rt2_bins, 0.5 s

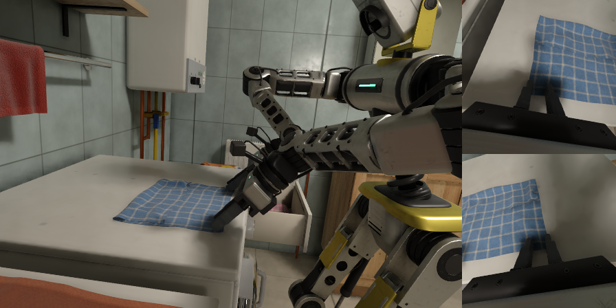R 414 -63 867, 73 -11 -68, -15 -99 0, 24. L 454 161 867, 64 -14 -75, -22 -98 0, 26. Base. Camera 486 688 1120, -8 -97 -22, -99 7 8

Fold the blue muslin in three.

0 129 131 127 128 127 128 220 127 125 127 128 127 128 219 128 128 128
